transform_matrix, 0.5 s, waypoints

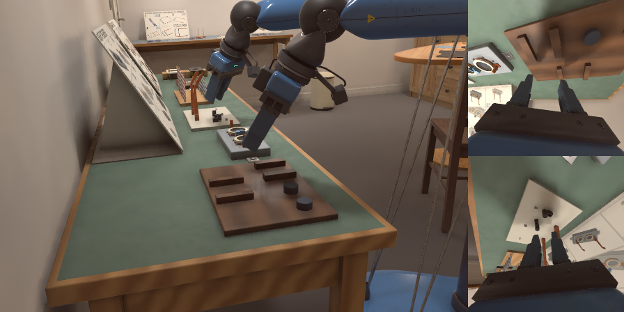R 537 -331 78, 32 -38 -87, 76 65 0, 23. L 540 71 84, 45 -21 -87, 43 90 0, 52. Base. Camera 723 731 302, -20 -92 -35, -97 23 -4
right matrix: -0.564 0.761 0.321 0.537 0.661 0.649 -0.377 -0.331 -0.495 0.000 -0.869 0.078; gripper: 0.023
left matrix: -0.781 0.430 0.454 0.540 0.373 0.903 -0.213 0.071 -0.501 0.003 -0.865 0.084; gripper: 0.052
base: 0.000 0.000 0.000

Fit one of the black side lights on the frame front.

right matrix: -0.472 0.839 0.269 0.537 0.729 0.544 -0.415 -0.363 -0.495 0.000 -0.869 0.058
left matrix: -0.781 0.430 0.454 0.540 0.373 0.903 -0.213 0.071 -0.501 0.003 -0.865 0.083
